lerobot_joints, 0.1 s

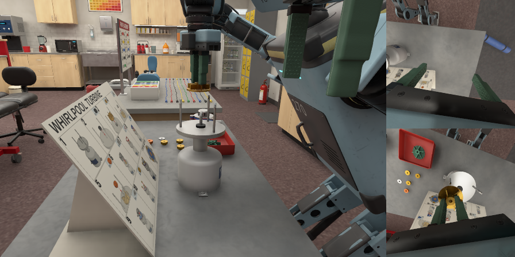R joints 150 11 -91 97 118 -91 46, 417 18 287, 0 0 -100, -63 78 0, 21. L joints 59 121 1 122 131 -100 28, 295 418 348, 0 0 -100, 0 100 0, 110. Torso joints 345. Base. Camera 408 682 375, 3 -95 -32, -100 -4 1
{"right_j1.pos": 149.6, "right_j2.pos": 11.1, "right_j3.pos": -90.8, "right_j4.pos": 96.5, "right_j5.pos": 118.3, "right_j6.pos": -91.2, "right_j7.pos": 46.4, "right_grip.pos": 19, "left_j1.pos": 59.5, "left_j2.pos": 121.0, "left_j3.pos": 1.3, "left_j4.pos": 121.7, "left_j5.pos": 130.7, "left_j6.pos": -100.3, "left_j7.pos": 27.9, "left_grip.pos": 100, "t1.pos": 345.2, "forward.pos": 0.0, "left.pos": 0.0, "turn_left.pos": 0.0}

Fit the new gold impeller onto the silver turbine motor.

{"right_j1.pos": 148.5, "right_j2.pos": 6.8, "right_j3.pos": -91.4, "right_j4.pos": 95.1, "right_j5.pos": 117.1, "right_j6.pos": -89.0, "right_j7.pos": 48.7, "right_grip.pos": 10, "left_j1.pos": 59.3, "left_j2.pos": 121.0, "left_j3.pos": 1.5, "left_j4.pos": 121.8, "left_j5.pos": 130.8, "left_j6.pos": -100.1, "left_j7.pos": 28.1, "left_grip.pos": 100, "t1.pos": 345.9, "forward.pos": 0.0, "left.pos": 0.0, "turn_left.pos": 0.0}
